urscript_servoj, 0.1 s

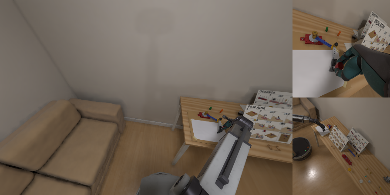R joints 41 85 79 6 -53 0, 564 -402 131, 1 13 -99, 75 -65 -8, 19, tips 15 30 122, 23 62 123, 7 65 122, -8 28 64, -17 31 57. Torso joints 687. Base. Camera 35 183 872, 72 12 -68, 16 -99 0
servoj([0.7183, 1.4811, 0.079, 0.1099, -0.9166, -0.0083])
rq_move(203)
set_thumb([0.015, 0.030, 0.122])
set_index([0.023, 0.062, 0.123])
set_middle([0.007, 0.065, 0.122])
set_ring([-0.008, 0.028, 0.064])
set_little([-0.017, 0.031, 0.057])
set_torso([0.687])
set_base([0.000, 0.000, 0.0000])

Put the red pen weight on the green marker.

servoj([0.6915, 1.4596, 0.062, 0.0248, -0.8080, 0.0263])
rq_move(245)
set_thumb([0.017, 0.040, 0.119])
set_index([0.023, 0.057, 0.122])
set_middle([0.007, 0.060, 0.121])
set_ring([-0.008, 0.028, 0.063])
set_little([-0.016, 0.031, 0.057])
